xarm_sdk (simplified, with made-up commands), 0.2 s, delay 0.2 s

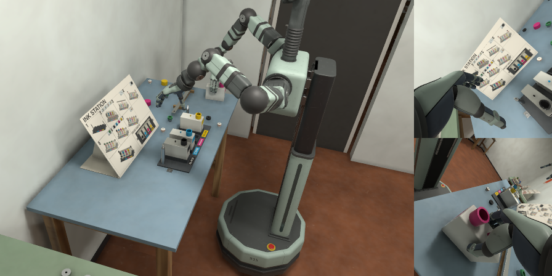R 428 -299 887, 0 1 -100, -16 99 1, 45, tips 13 10 105, 17 69 105, 3 68 105, -10 67 102. L 452 359 1137, 0 0 -100, -100 0 0, 81, tips 13 10 103, 18 -89 104, 3 -89 105, -11 -90 102. Base. Camera 38 1474 1864, 18 -78 -59, -96 -28 7
right.set_servo_cartesian([427.9, -299.2, 886.6, 179.6, 0.3, -170.8])
right.set_gripper_position(479)
right.move_thumb(12.9, 10.2, 104.5)
right.move_index(17.4, 68.7, 105.4)
right.move_middle(3.4, 67.8, 105.2)
right.move_ring(-10.1, 67.3, 102.2)
left.set_servo_cartesian([452.5, 358.5, 1137.2, -179.8, -0.1, -90.2])
left.set_gripper_position(850)
left.move_thumb(12.6, 10.3, 103.3)
left.move_index(17.7, -89.0, 104.3)
left.move_middle(3.4, -89.5, 105.3)
left.move_ring(-10.6, -90.1, 102.1)
base.move(0.0, 0.0, 0.0)

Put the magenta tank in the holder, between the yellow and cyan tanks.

right.set_servo_cartesian([427.9, -299.5, 886.7, 179.7, 0.3, -170.8])
right.set_gripper_position(267)
right.move_thumb(15.6, 47.2, 93.5)
right.move_index(17.0, 46.7, 100.9)
right.move_middle(3.3, 56.1, 102.6)
right.move_ring(-10.1, 60.7, 101.2)
left.set_servo_cartesian([452.6, 358.5, 1137.2, -179.8, -0.1, -90.2])
